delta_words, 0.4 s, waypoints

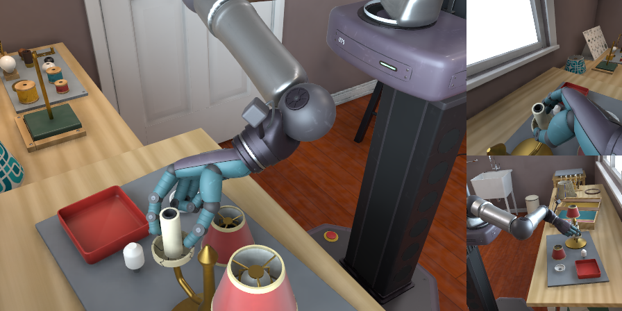R -78 452 431, -34 70 -63, -88 0 48, 36, tips 15 21 124, 24 72 126, 6 72 126, -10 40 66, -22 39 60. Base. Camera 608, 0 60 80, 100 0 0

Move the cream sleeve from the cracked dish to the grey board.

R right 0 close 14t499506500i500489500m500491500r500500500l501500500 B500500500
